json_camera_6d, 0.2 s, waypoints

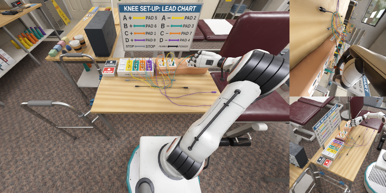R 392 -297 817, -9 -56 82, -100 7 -6, 0, tips 25 54 155, 26 79 157, 9 65 88, -14 62 79, -32 60 71. Base. Head 0 54. Camera 625, 0 -58 -81
{"arm": {"position": [0.392, -0.297, 0.817], "rotation": [0.026, 0.823, 0.567, -0.996, 0.070, -0.055], "gripper": 0.000, "thumb": [0.025, 0.054, 0.155], "index": [0.026, 0.079, 0.157], "middle": [0.009, 0.065, 0.088], "ring": [-0.014, 0.062, 0.079], "little": [-0.032, 0.060, 0.071]}, "base": [0.000, 0.000, 0.000], "head": [0.001, 0.951]}

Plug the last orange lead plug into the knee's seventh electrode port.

{"arm": {"position": [0.388, -0.292, 0.829], "rotation": [0.017, 0.819, 0.573, -0.996, 0.065, -0.062], "gripper": 0.000, "thumb": [0.027, 0.063, 0.150], "index": [0.027, 0.071, 0.152], "middle": [0.009, 0.064, 0.088], "ring": [-0.015, 0.062, 0.077], "little": [-0.031, 0.060, 0.071]}, "base": [0.000, 0.000, 0.000], "head": [0.000, 0.951]}
